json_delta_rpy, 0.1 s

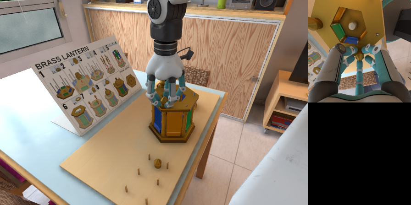R 467 24 185, 0 0 -100, -58 82 0, 30, tips 0 -23 147, 22 -7 146, 13 19 146, -13 19 146, -21 -7 146. Camera 146 329 488, 63 -52 -58, -64 -77 -1

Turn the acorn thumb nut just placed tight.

{"arm": {"rotation": {"roll": 0.0, "pitch": 0.0, "yaw": 11.1}, "grip": 0.16, "thumb": {"thumb_x": 0.0, "thumb_y": 3.3, "thumb_z": 0.7}, "index": {"index_x": -2.9, "index_y": 1.1, "index_z": 0.5}, "middle": {"middle_x": -2.0, "middle_y": -3.1, "middle_z": 0.0}, "ring": {"ring_x": 2.5, "ring_y": -1.8, "ring_z": 0.2}, "little": {"little_x": 2.9, "little_y": 1.5, "little_z": 0.4}}}
